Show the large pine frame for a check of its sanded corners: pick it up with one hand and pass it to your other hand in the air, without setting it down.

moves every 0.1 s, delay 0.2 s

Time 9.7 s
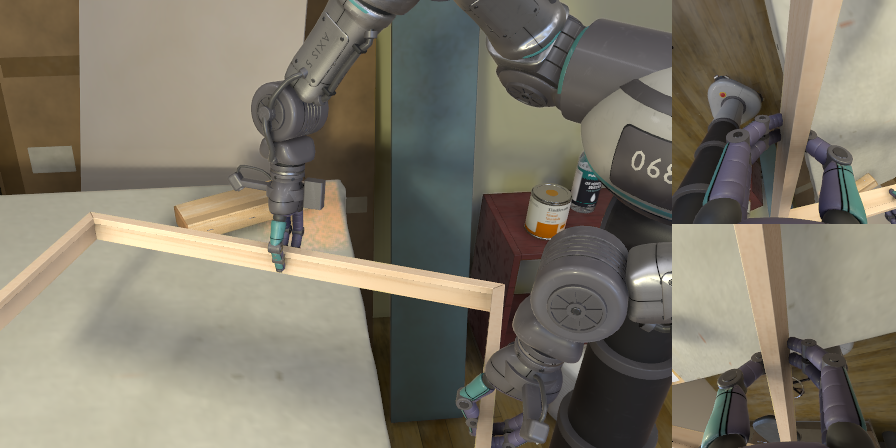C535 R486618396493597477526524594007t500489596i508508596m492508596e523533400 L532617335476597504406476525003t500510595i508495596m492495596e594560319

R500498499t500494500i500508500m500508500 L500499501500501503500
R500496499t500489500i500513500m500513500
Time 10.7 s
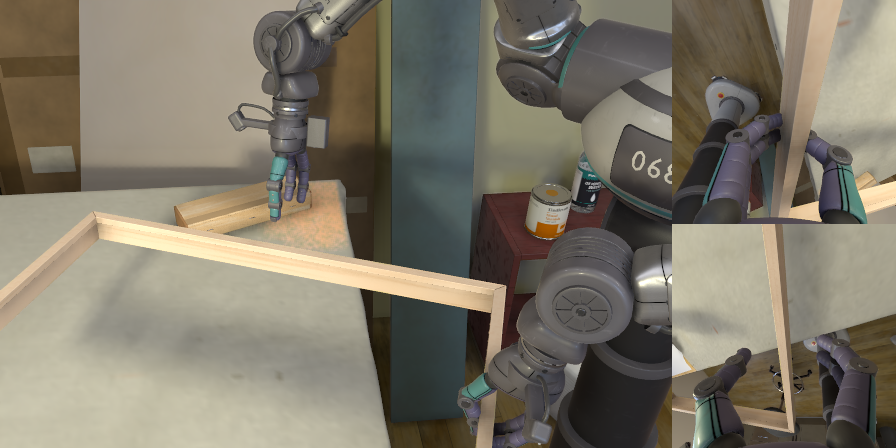C535 R487600401493597476526525593058t500465596i508534597m492534597e532525401 L532617335475597504407474526003t500510595i508495596m492495596e595560319

R505494518 Lt500471476i500526481m500526480
R502498506
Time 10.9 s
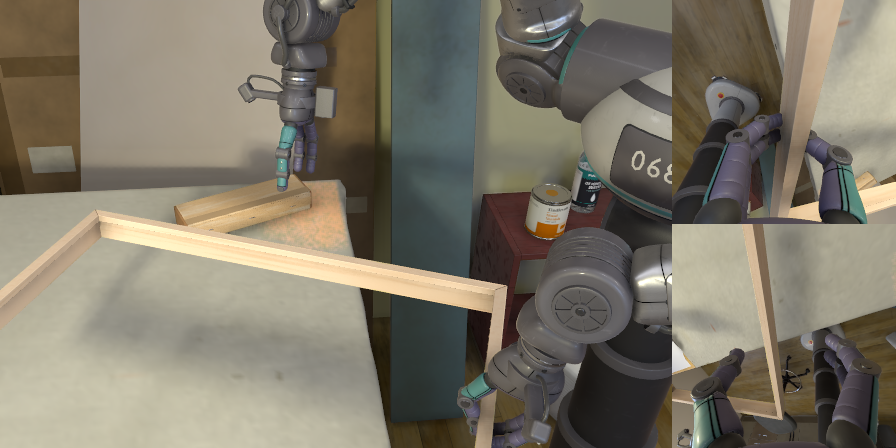C535 R489596409493597476526525593068t500460596i508539597m492539597e535521405 L532617335475597504407475526003t500510595i508495596m492495596e595560319

hold
hold
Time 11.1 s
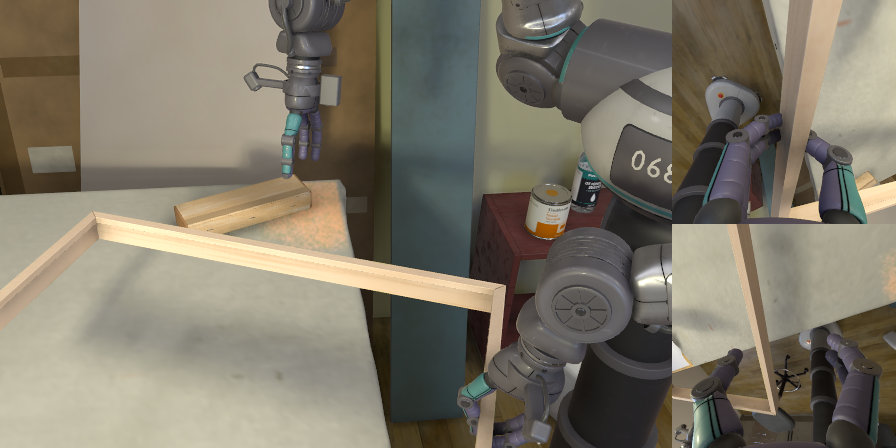C535 R490595412493597476526525593070t500459596i508540597m492540596e535520408 L532617335475597504407475526003t500510595i508495596m492495596e595560319

hold
hold
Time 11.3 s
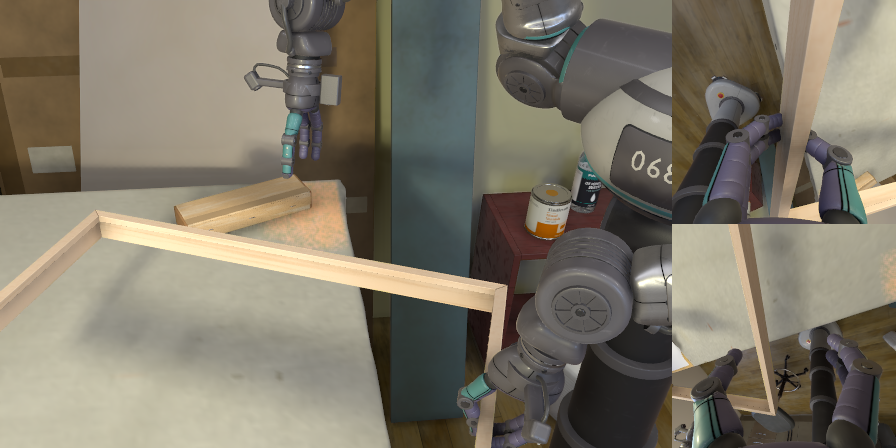C535 R490595412493597476526525593070t500459596i508540597m492540596e535520408 L532617335475597504407475526003t500510595i508495596m492495596e595560319

L500498500
hold
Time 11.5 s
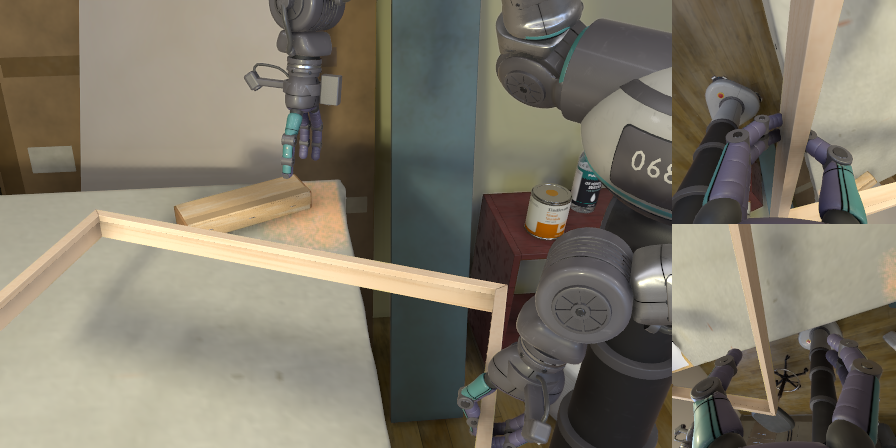C535 R490595412493597476526525593070t500459596i508540597m492540596e535520408 L532617335475597504407475526003t500510595i508495596m492495596e595560319

L500498500
hold
hold
